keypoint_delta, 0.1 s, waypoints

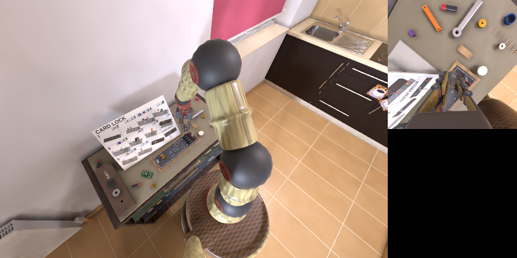R -51 801 526, 0 100 0, 99 0 -14, 21. Base. Camera 901, 0 84 54, 100 0 0

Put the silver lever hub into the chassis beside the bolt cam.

R482495463510501490492501508 B500500500
